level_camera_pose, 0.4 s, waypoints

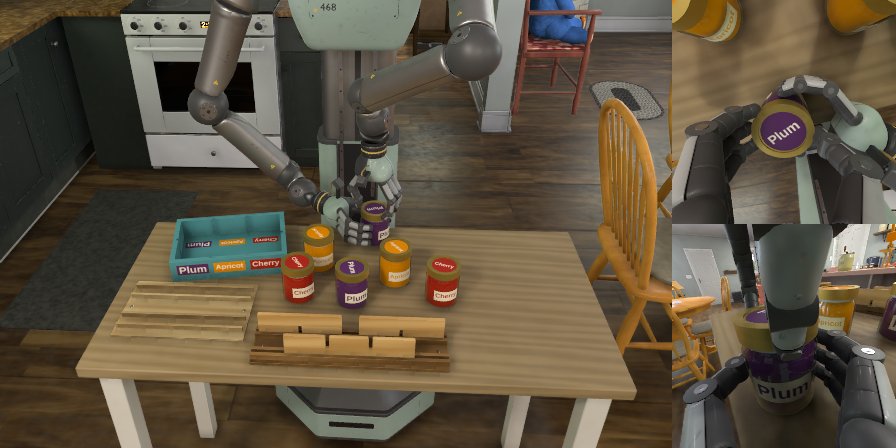R 84 860 1292, 79 8 -61, -61 0 -79, 62, tips 0 -43 145, 23 37 146, 0 37 146, -23 37 146. L 82 803 1294, 3 100 -1, -89 3 45, 64, tips 0 40 145, 23 -34 146, 0 -42 147, -23 -35 146. Base. Camera 1703, -1 55 84, 100 2 0
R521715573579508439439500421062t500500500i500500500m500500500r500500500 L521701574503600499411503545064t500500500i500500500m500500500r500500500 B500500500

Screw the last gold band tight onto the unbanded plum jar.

R521715573580508441441500419065t500499500i500501500m500501500r500501500 L521701574504600499410504543066t500501500i500499500m500499500r500499500
